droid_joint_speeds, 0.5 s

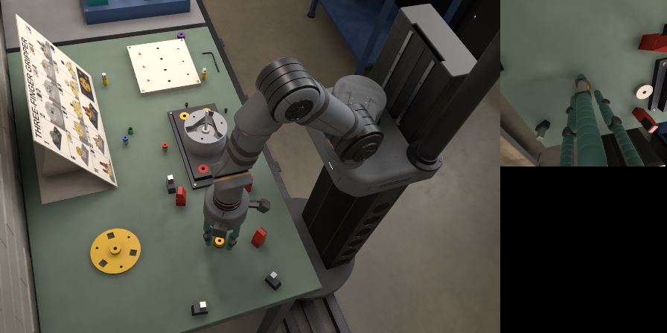R joints -53 48 38 130 -3 13 -29, 442 148 29, 0 0 -100, 50 -87 0, 46. Torso joints 804. Base. Camera 679 626 1138, -28 -49 -82, -93 33 12

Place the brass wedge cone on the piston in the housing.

[-0.01, 0.01, 0.09, -0.02, 0.02, -0.08, 0.03, 0.84, 0.000, 0.000, 0.000, 0.000]
